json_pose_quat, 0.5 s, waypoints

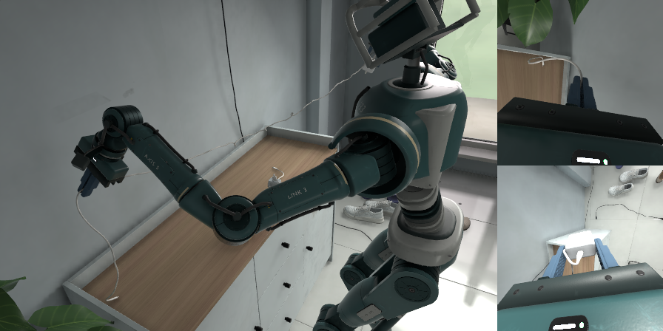R 304 -718 379, 45 -15 -88, -88 -22 -42, 53. L 595 545 388, 56 30 -77, 82 -9 56, 3. Base. Camera -104 895 809, 49 -71 -50, -84 -53 -8
{"right": {"position": [0.304, -0.718, 0.379], "rotation": [0.088, -0.747, 0.619, -0.229], "gripper": 0.053}, "left": {"position": [0.595, 0.545, 0.388], "rotation": [0.097, 0.664, 0.667, 0.322], "gripper": 0.003}, "base": [0.000, 0.000, 0.000]}

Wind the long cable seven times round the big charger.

{"right": {"position": [0.302, -0.729, 0.379], "rotation": [0.088, -0.746, 0.618, -0.229], "gripper": 0.044}, "left": {"gripper": 0.004}}
